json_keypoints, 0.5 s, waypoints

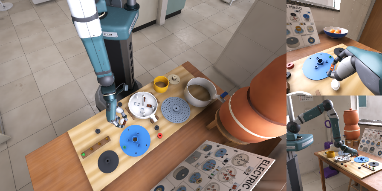R 521 280 88, 9 56 -82, 99 -17 -1, 11, tips 16 28 124, 17 63 125, 6 45 63. Base. Camera 732 419 748, -51 -10 -86, -23 97 2
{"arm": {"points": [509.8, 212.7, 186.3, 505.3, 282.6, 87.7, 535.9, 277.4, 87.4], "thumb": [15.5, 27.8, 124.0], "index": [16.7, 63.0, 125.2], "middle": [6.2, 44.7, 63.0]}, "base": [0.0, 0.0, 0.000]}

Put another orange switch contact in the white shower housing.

{"arm": {"points": [423.1, 270.2, 163.1, 409.9, 338.9, 65.1, 429.8, 339.4, 64.8], "thumb": [17.3, 44.4, 119.1], "index": [18.1, 47.7, 120.0], "middle": [6.2, 44.1, 63.4]}}
